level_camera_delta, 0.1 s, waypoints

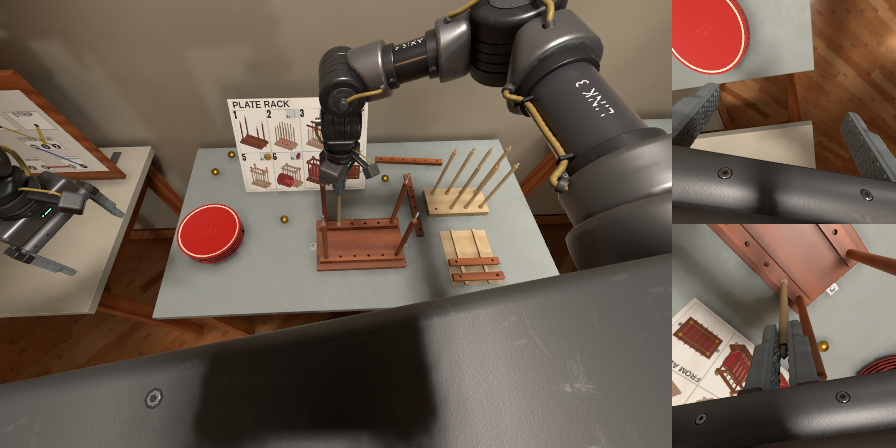R 9 559 410, 0 100 0, -48 0 -88, 9. L -439 440 209, 0 100 0, -33 0 -94, 110. Base. Head -11 61. Camera 1572, 0 88 48, 100 0 0

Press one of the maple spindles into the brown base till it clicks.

R500496500499500500492 L500499499500500499500 B500500500
